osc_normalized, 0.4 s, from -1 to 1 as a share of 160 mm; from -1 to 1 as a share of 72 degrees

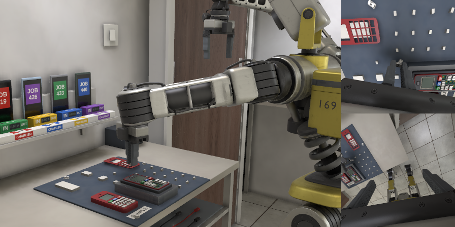R 401 -44 392, 0 0 -100, 0 -100 0, 110. L 447 300 64, 0 0 -100, -100 5 0, 13. Base. Camera -486 1020 466, 71 -67 -20, -68 -73 2

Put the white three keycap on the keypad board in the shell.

[0.000, 0.000, 0.000, 0.000, 0.000, 0.000, -1.00, -0.258, 0.041, 0.060, -0.001, 0.004, 0.471, 0.80, 0.000, 0.000, 0.000]
